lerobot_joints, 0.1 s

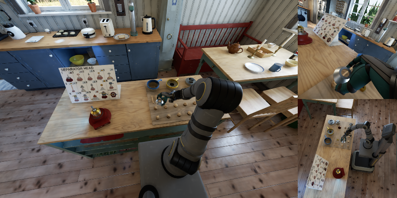R joints 35 20 13 125 70 43 -93, 440 0 126, -9 43 -90, 94 34 7, 35, tips 13 7 104, 13 71 105, 5 36 60. Torso joints 559. Base. Head -8 52. Camera 14 147 725, 61 -9 -79, -15 -99 0
{"j1.pos": 35.3, "j2.pos": 20.0, "j3.pos": 13.4, "j4.pos": 124.9, "j5.pos": 70.3, "j6.pos": 42.7, "j7.pos": -93.1, "grip.pos": 43, "thumb_x.pos": 12.8, "thumb_y.pos": 6.7, "thumb_z.pos": 104.3, "index_x.pos": 13.2, "index_y.pos": 71.4, "index_z.pos": 105.2, "middle_x.pos": 5.2, "middle_y.pos": 36.5, "middle_z.pos": 59.7, "t1.pos": 559.3, "forward.pos": 0.0, "left.pos": 0.0, "turn_left.pos": 0.0, "pan.pos": -8.5, "tilt.pos": 52.0}

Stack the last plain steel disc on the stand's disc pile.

{"j1.pos": 28.9, "j2.pos": 17.8, "j3.pos": 18.8, "j4.pos": 125.8, "j5.pos": 73.5, "j6.pos": 38.4, "j7.pos": -90.0, "grip.pos": 24, "thumb_x.pos": 12.9, "thumb_y.pos": 9.7, "thumb_z.pos": 104.3, "index_x.pos": 13.4, "index_y.pos": 68.6, "index_z.pos": 105.1, "middle_x.pos": 5.2, "middle_y.pos": 36.5, "middle_z.pos": 60.0, "t1.pos": 559.3, "forward.pos": 0.0, "left.pos": 0.0, "turn_left.pos": 0.0, "pan.pos": -8.5, "tilt.pos": 52.0}
